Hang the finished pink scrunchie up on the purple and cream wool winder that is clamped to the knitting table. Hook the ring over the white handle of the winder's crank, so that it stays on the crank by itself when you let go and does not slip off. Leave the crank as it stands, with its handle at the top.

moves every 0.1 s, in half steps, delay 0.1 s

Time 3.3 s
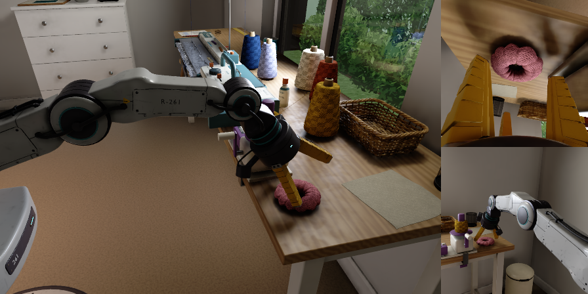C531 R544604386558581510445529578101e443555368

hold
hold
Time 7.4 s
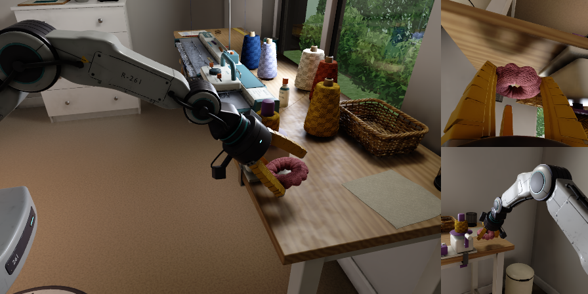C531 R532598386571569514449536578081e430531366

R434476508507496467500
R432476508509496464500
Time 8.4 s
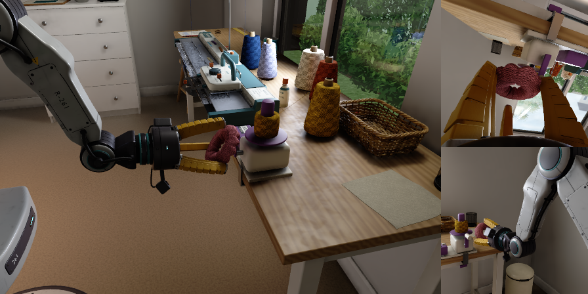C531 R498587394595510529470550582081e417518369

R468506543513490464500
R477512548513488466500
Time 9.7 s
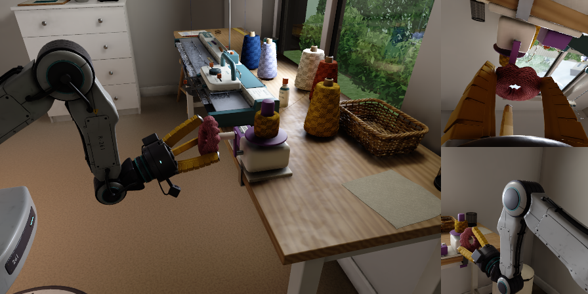C531 R492591410588472538478548585081e432542383

hold
R506502499
R510502498
R518502499500502498500
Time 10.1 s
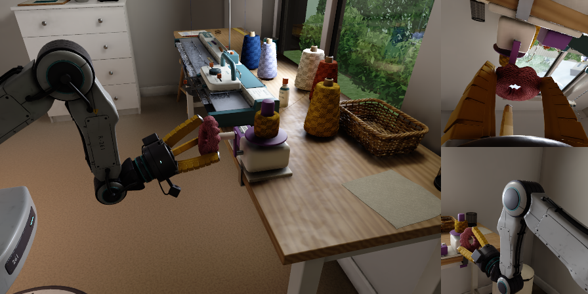C531 R492591410588472538478548585081e432542383

R522502501
R527502502502502498500
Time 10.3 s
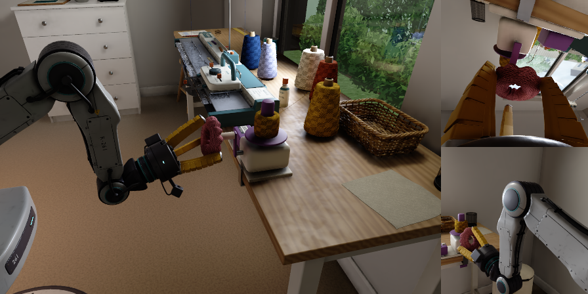C531 R494591410588471538479548585081e433543383

R527500502
R527500504
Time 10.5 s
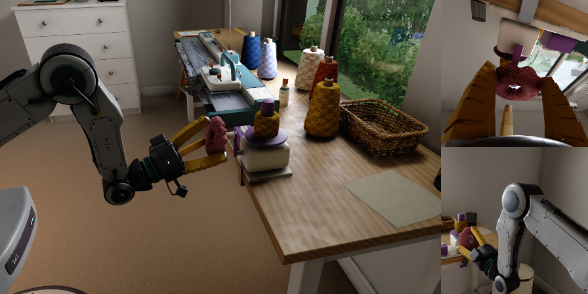C531 R496591410588470537480548585081e434544383

R525500504502500498500
R523502503
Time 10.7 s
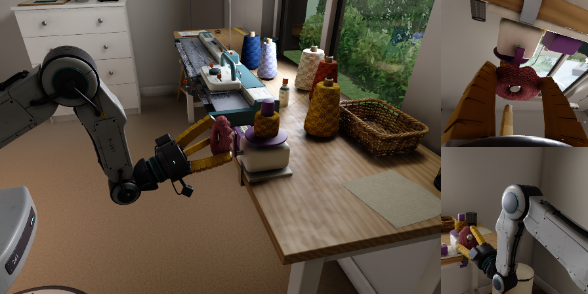C531 R499591411588470537480548586081e434544383

R518504501
R512504500500500500500
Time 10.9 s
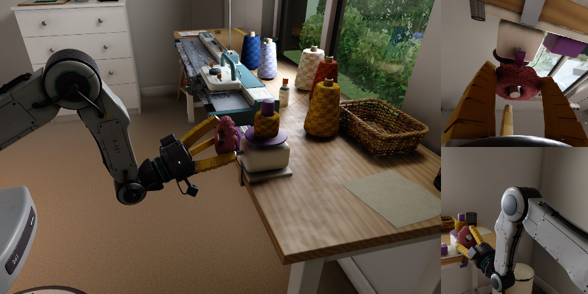C531 R502592411588469537481547586081e435546383

R508506501
R506504499
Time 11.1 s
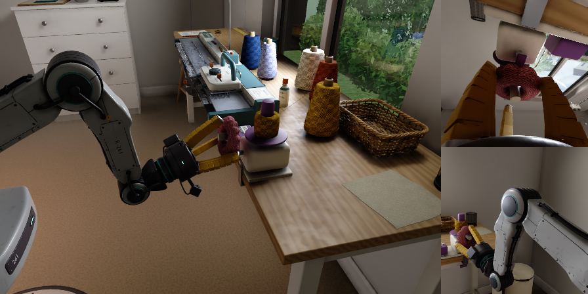C531 R503592412588469536481547586081e435547383

hold
R500498498
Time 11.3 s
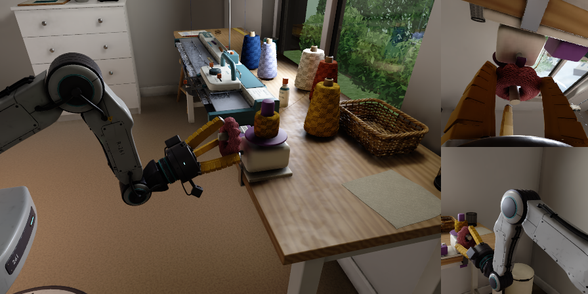C531 R504593412588469536481547586081e436548383

R498498498500500500500
R500498498500500500520
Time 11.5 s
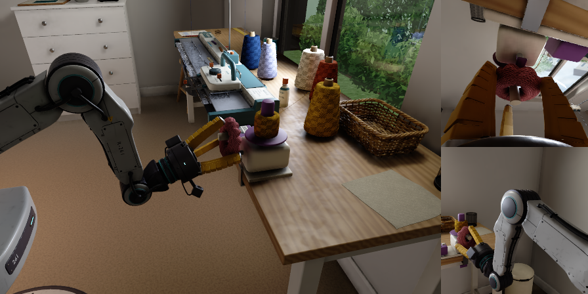C531 R504593412588469536481547586081e436547383

hold
hold
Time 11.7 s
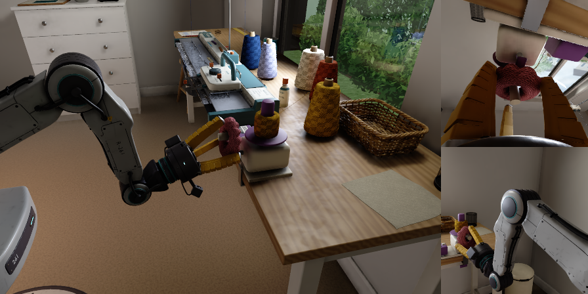C531 R504593412588469536481547586081e436547383

hold
hold
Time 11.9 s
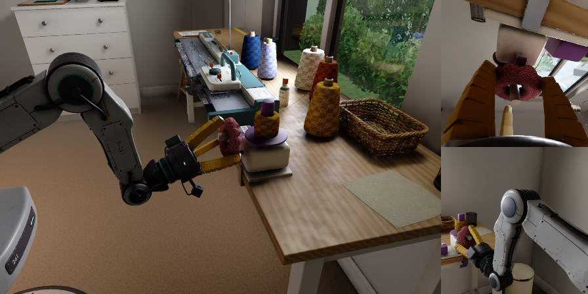C531 R504593412588469536481547586087e435547383

hold
R498500498
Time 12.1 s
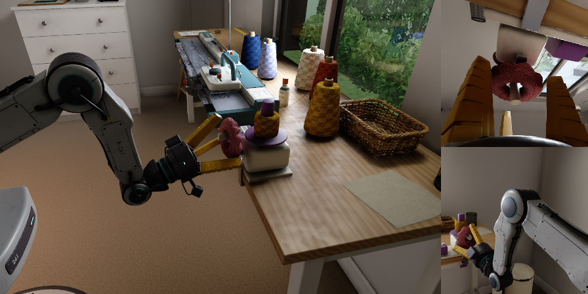C531 R504593412588469536481547586101e435547383

R491502495
R482506491
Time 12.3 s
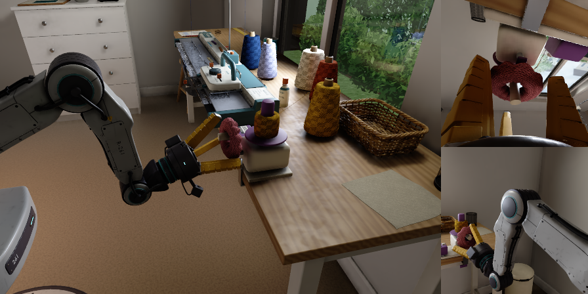C531 R504593412588469536481547586101e435547383

R465512485
R452518479
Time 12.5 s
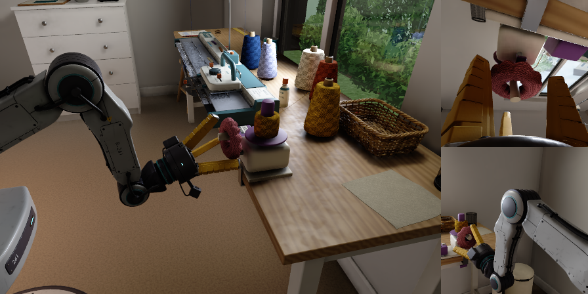C531 R502593411588469536481547586101e436547383

R443520474497500505500
R441522473496500511500
